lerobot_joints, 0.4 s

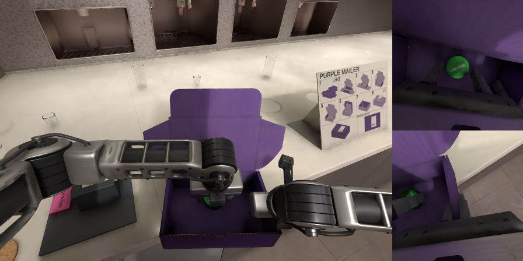R joints 58 55 -88 135 -149 82 -96, 373 -174 69, 49 0 -87, 0 -100 0, 9. L joints 70 8 -90 99 -124 88 -89, 396 -54 72, 24 -5 -97, 0 -100 5, 65. Torso joints 475. Base. Head -1 38. Camera 126 -1 511, 79 -1 -62, -2 -100 0
{"right_j1.pos": 58.1, "right_j2.pos": 55.2, "right_j3.pos": -87.8, "right_j4.pos": 135.3, "right_j5.pos": -149.0, "right_j6.pos": 82.0, "right_j7.pos": -96.0, "right_grip.pos": 8, "left_j1.pos": 70.2, "left_j2.pos": 8.2, "left_j3.pos": -89.5, "left_j4.pos": 98.9, "left_j5.pos": -123.5, "left_j6.pos": 87.9, "left_j7.pos": -88.8, "left_grip.pos": 59, "t1.pos": 475.2, "forward.pos": 0.0, "left.pos": 0.0, "turn_left.pos": 0.0, "pan.pos": -0.9, "tilt.pos": 38.2}

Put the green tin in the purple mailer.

{"right_j1.pos": 58.1, "right_j2.pos": 55.3, "right_j3.pos": -87.7, "right_j4.pos": 135.5, "right_j5.pos": -149.0, "right_j6.pos": 81.8, "right_j7.pos": -96.0, "right_grip.pos": 0, "left_j1.pos": 76.4, "left_j2.pos": 10.8, "left_j3.pos": -81.1, "left_j4.pos": 106.4, "left_j5.pos": -114.9, "left_j6.pos": 97.6, "left_j7.pos": -86.3, "left_grip.pos": 59, "t1.pos": 474.9, "forward.pos": 0.0, "left.pos": 0.0, "turn_left.pos": 0.0, "pan.pos": -0.9, "tilt.pos": 38.2}
